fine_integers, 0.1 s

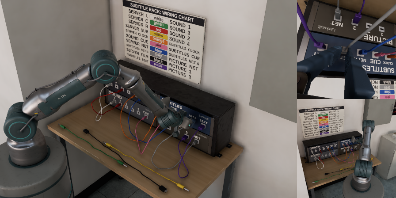R 609 -503 181, 83 -9 -55, 19 97 13, 15. Base. Camera -737 -980 1170, 76 40 -52, 46 -89 -1
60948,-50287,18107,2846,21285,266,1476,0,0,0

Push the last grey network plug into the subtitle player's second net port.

62008,-50482,18238,2677,20373,197,786,-8,1,-2
